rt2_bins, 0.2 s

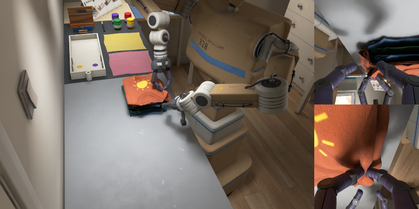R 343 -50 851, 10 33 -94, -96 29 0, 0, tips 0 -11 144, 0 5 143. L 363 55 841, -26 -72 -65, 94 -34 1, 34, tips 0 25 146, 0 -25 147. Base. Camera 946 727 1584, -45 -61 -65, -82 57 4

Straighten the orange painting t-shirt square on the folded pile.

0 128 127 133 128 128 128 255 128 128 128 128 128 128 128 128 128 128 128 128 187 128 128 128 128 128 128 128 128 128
